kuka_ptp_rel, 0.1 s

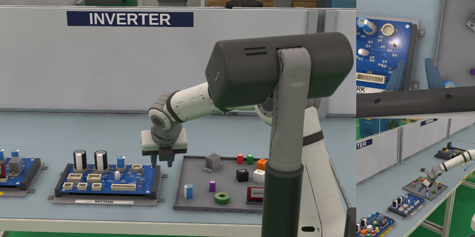R joints -38 18 100 -26 37 48, 574 327 890, 52 7 -85, 12 -99 -1, 30. Torso joints 277. Camera -789 309 1578, 92 -2 -38, -2 -100 0

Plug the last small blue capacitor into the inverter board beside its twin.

PTP_REL {A1 -0.86, A2 0.10, A3 0.19, A4 -2.71, A5 2.24, A6 6.53}
